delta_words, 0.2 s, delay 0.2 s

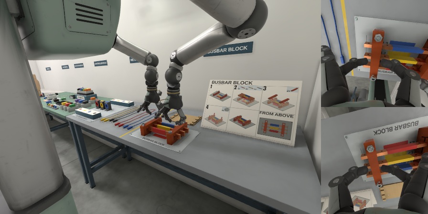R 45 290 664, -4 100 5, -71 -6 70, 27, tips 0 -23 129, 23 103 129, 0 22 131, -23 96 135. L -65 296 820, -5 100 4, 81 6 -59, 28, tips 0 23 129, 23 -100 132, 0 -22 131, -23 -103 129. Base. Camera 387, -2 29 96, 100 7 0

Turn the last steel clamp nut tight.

R right 35 up 9 away 45 ccw 45 tipleft 1 close 1t500500500i500500500m500500500r500504497 L left 34 up 10 near 43 ccw 42 close 1t500500500i500497498m500500500r500500500 B500500500
